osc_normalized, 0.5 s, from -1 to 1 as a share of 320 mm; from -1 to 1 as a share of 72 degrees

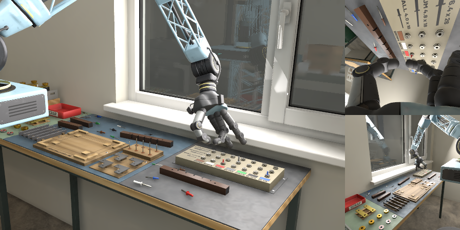R 560 -443 95, -40 -35 -85, 89 -35 -28, 15, tips 0 -20 158, 30 123 159, 0 18 160, -30 125 157. Camera -450 -945 509, 80 53 -27, 55 -83 2

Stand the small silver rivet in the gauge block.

[0.035, -0.083, -0.084, 0.000, 0.000, 0.000, 0.81, 0.000, 0.000, 0.000, 0.000, 0.000, 0.000, 0.000, 0.000, 0.000, 0.000, 0.000, 0.000]
